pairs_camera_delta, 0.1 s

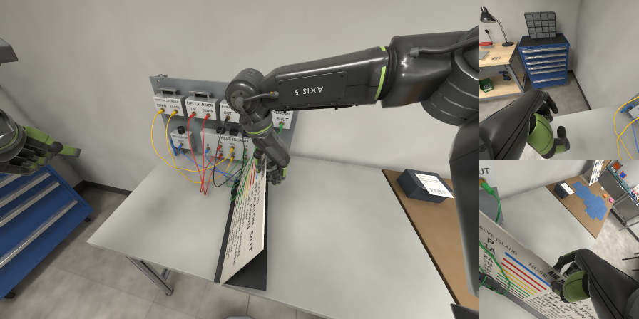R 63 31 462, -27 71 65, 96 26 11, 0, tips 18 38 124, 27 51 119, 3 49 121, -13 57 121, -28 74 109. L -373 -9 367, 17 30 94, 98 -2 -18, 15, tips 17 -26 107, 17 -68 108, 6 -43 74, -10 -40 66, -22 -39 60. Base. Camera 1442, 0 -76 -65

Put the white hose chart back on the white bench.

R: position x=+1 y=-2 z=-4 rotation rx=+0.0 ry=+0.1 rz=-0.1 thumb thumb_x=-1 thumb_y=+24 thumb_z=-11 index index_x=-6 index_y=-11 index_z=-7 middle middle_x=+3 middle_y=-12 middle_z=-8 ring ring_x=+0 ring_y=+0 ring_z=+0 little little_x=+0 little_y=+0 little_z=+0 | L: position x=+0 y=+0 z=+0 grip=+1 thumb thumb_x=+0 thumb_y=+0 thumb_z=+0 index index_x=+0 index_y=+0 index_z=+0 middle middle_x=+0 middle_y=+0 middle_z=+0 ring ring_x=+0 ring_y=+0 ring_z=+0 little little_x=+0 little_y=+0 little_z=+0 | base forward=+0 left=+0 turn_left=+0.0
